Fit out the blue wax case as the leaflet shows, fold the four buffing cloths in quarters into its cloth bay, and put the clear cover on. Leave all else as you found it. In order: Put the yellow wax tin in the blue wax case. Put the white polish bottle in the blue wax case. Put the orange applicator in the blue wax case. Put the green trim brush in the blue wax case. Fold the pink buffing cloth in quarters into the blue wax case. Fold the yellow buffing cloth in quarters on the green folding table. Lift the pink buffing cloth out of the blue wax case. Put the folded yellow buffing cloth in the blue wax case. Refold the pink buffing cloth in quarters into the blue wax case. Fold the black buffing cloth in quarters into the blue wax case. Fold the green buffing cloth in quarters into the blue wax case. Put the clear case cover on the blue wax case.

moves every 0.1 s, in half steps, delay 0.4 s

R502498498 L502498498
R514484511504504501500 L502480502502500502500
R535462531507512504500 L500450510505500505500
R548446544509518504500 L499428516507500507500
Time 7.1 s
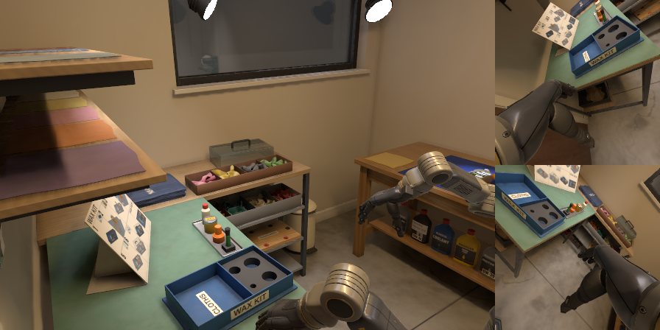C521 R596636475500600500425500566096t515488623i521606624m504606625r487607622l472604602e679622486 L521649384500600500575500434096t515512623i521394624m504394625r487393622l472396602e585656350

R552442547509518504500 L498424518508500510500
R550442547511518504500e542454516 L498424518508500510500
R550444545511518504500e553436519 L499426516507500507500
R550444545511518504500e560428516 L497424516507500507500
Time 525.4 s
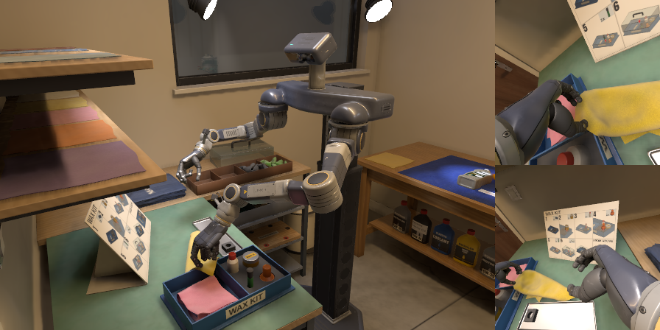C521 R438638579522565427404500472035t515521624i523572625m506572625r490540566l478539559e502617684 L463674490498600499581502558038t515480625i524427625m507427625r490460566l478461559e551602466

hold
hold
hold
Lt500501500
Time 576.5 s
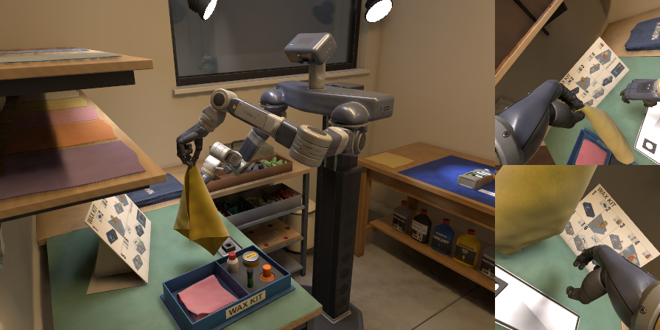C521 R446657551492599494420490441045t515517624i523577625m507577625r490540566l479539559e483645639 L452596516495600501600505494000t515461625i524451625m506451625r490457556l478458551e542570470

hold
hold
hold
hold
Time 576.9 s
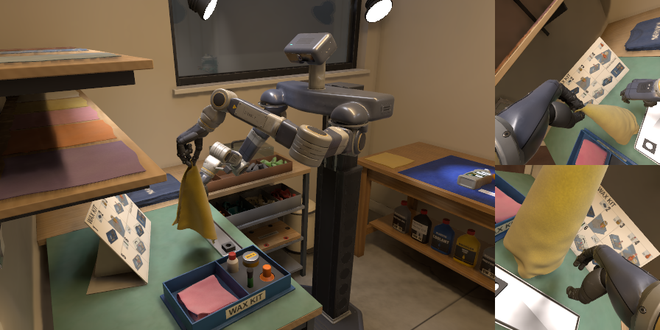C521 R446657551492599494420490441044t515517624i523577625m507576625r490540566l479539559e483645639 L452596516495600501600505494000t515461625i524451625m506451625r490457556l478458551e542570470

hold
hold
hold
hold
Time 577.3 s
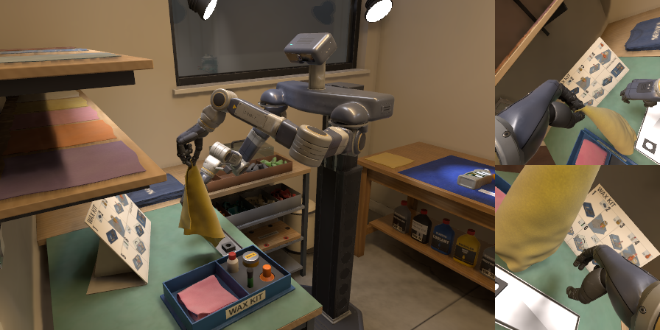C521 R446657551492599494420490441044t515517624i523577625m507576625r490540566l479539559e483645639 L452596516495600501600505494000t515461625i524451625m506451625r490457556l478458551e542570470

hold
hold
hold
hold
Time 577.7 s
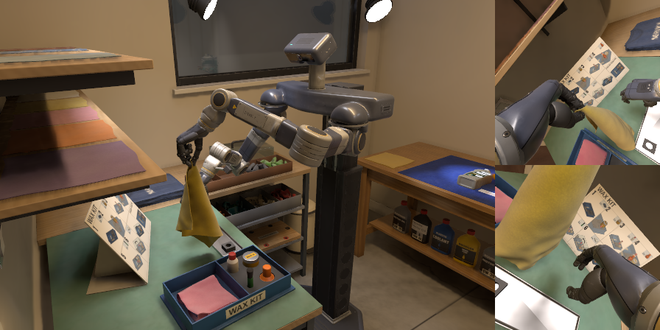C521 R446657551492599494420490441044t515517624i523577625m507576625r490540566l479539559e483645639 L452596516495600501600505494000t515461625i524451625m506451625r490457556l478458551e542570470

hold
hold
hold
hold
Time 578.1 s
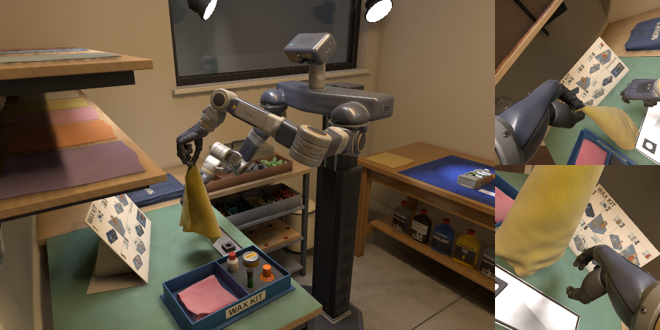C521 R446657551492599494420490441044t515517624i523577625m507576625r490540566l479539559e483645639 L452596516495600501600505494000t515461625i524451625m506451625r490457556l478458551e542570470

hold
hold
hold
hold
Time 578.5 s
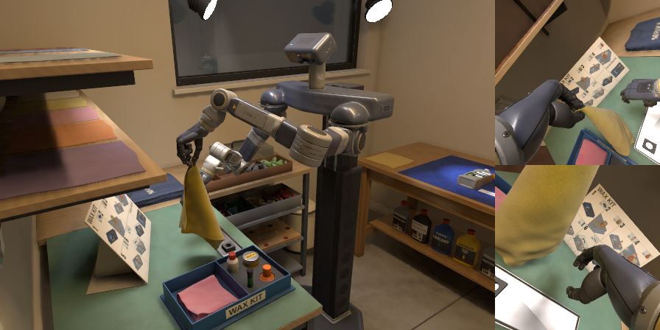C521 R446657551492599494420490441044t515517624i523577625m507576625r490540566l479539559e483645639 L452596516495600501600505494000t515461625i524451625m506451625r490457556l478458551e542570470

hold
hold
hold
hold
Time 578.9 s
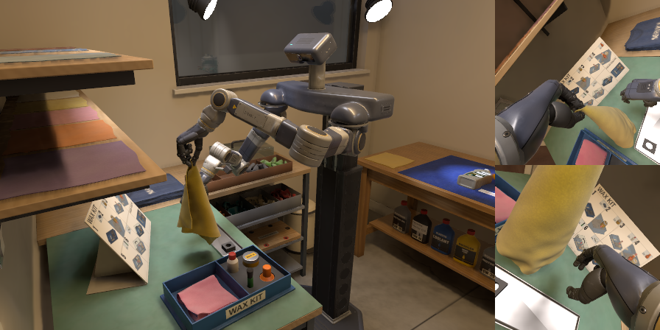C521 R446657551492599494420490441044t515517624i523577625m507576625r490540566l479539559e483645639 L452596516495600501600505494000t515461625i524451625m506451625r490457556l478458551e542570470

hold
hold
hold
hold
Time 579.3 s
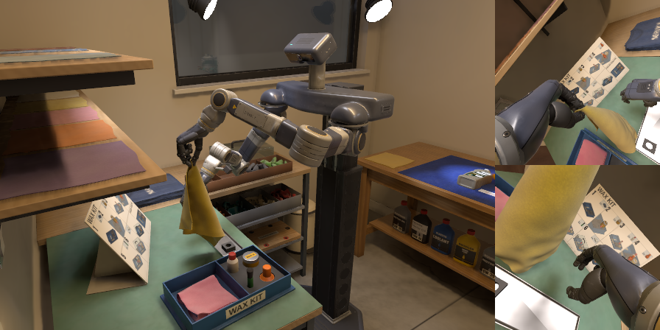C521 R446657551492599494420490441044t515517624i523577625m507576625r490540566l479539559e483645639 L452596516495600501600505494000t515461625i524451625m506451625r490457556l478458551e542570470

hold
hold
hold
hold
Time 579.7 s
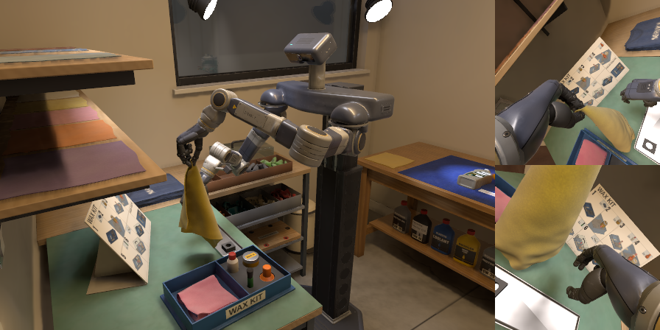C521 R446657551492599494420490441044t515517624i523577625m507576625r490540566l479539559e483645639 L452596516495600501600505494000t515461625i524451625m506451625r490457556l478458551e542570470

hold
hold
hold
hold
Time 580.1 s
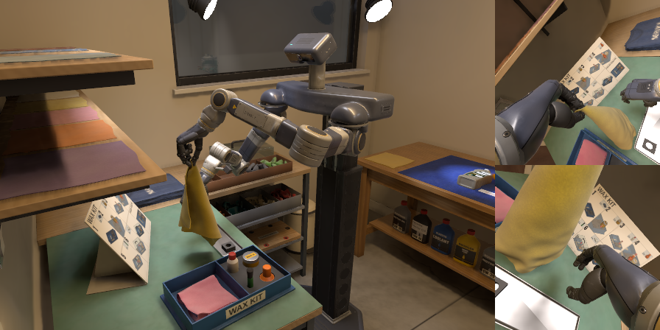C521 R446657551492599494420490441044t515517624i523577625m507576625r490540566l479539559e483645639 L452596516495600501600505494000t515461625i524451625m506451625r490457556l478458551e542570470

hold
hold
hold
hold
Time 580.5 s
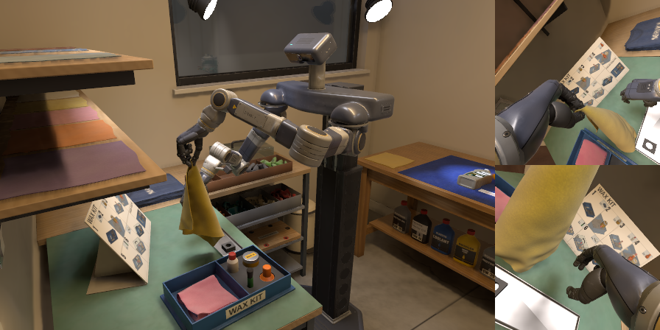C521 R446657551492599494420490441044t515517624i523577625m507576625r490540566l479539559e483645639 L452596516495600501600505494000t515461625i524451625m506451625r490457556l478458551e542570470

hold
hold
hold
hold
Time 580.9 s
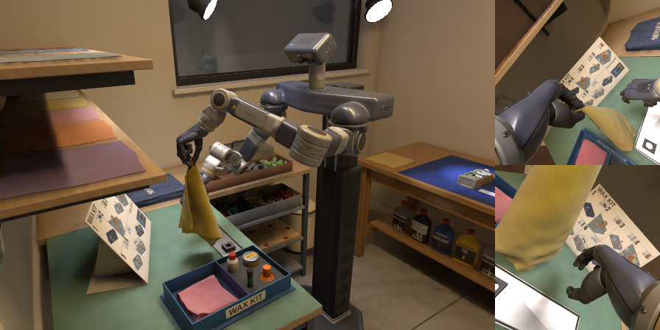C521 R446657551492599494420490441044t515517624i523577625m507576625r490540566l479539559e483645639 L452596516495600501600505494000t515461625i524451625m506451625r490457556l478458551e542570470

hold
hold
hold
hold
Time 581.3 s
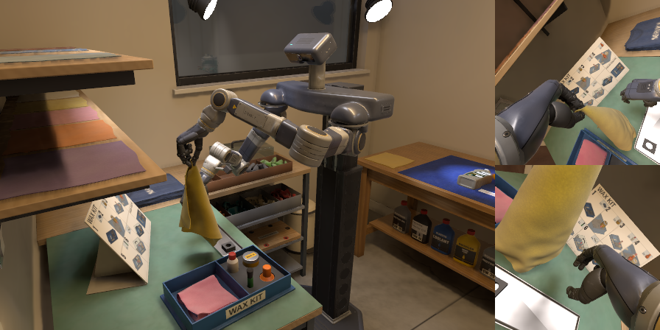C521 R446657551492599494420490441044t515517624i523577625m507576625r490540566l479539559e483645639 L452596516495600501600505494000t515461625i524451625m506451625r490457556l478458551e542570470

hold
hold
hold
hold
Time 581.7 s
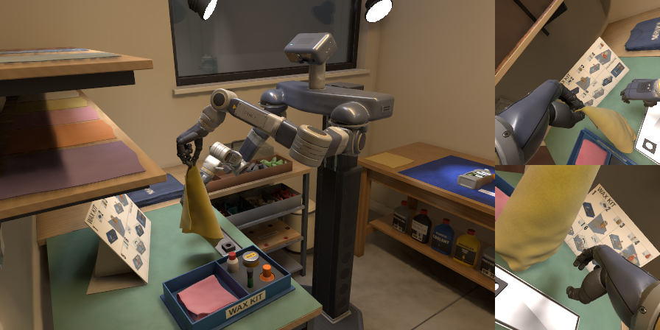C521 R446657551492599494420490441044t515517624i523577625m507576625r490540566l479539559e483645639 L452596516495600501600505494000t515461625i524451625m506451625r490457556l478458551e542570470

hold
hold
hold
hold
